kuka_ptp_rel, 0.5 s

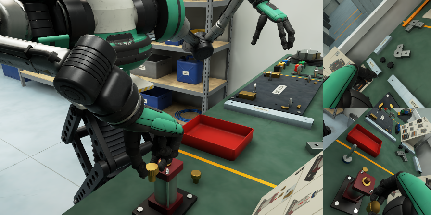R joints 109 58 -113 93 133 -66 -71, 469 -204 157, 0 0 -100, -5 100 0, 17, tips 14 31 124, 24 62 125, 6 64 125, -10 43 56, -22 42 51. L joints -14 52 60 130 74 -103 6, 315 447 258, 1 0 -100, -100 0 -1, 96, tips 15 12 123, 21 -106 124, 4 -106 125, -12 -107 122, -28 -104 102. Torso joints 319. Base. Camera 777 -443 435, -69 60 -40, 66 75 -2

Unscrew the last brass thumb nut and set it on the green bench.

R: PTP_REL {A1 -3.19, A2 5.76, A3 -10.25, A4 6.83, A5 -13.75, A6 25.05, A7 23.10}
R: GRIP(2.8)
L: PTP_REL {A1 -0.04, A2 -0.05, A3 -0.05, A4 -0.03, A5 -0.06, A6 0.06, A7 -0.05}
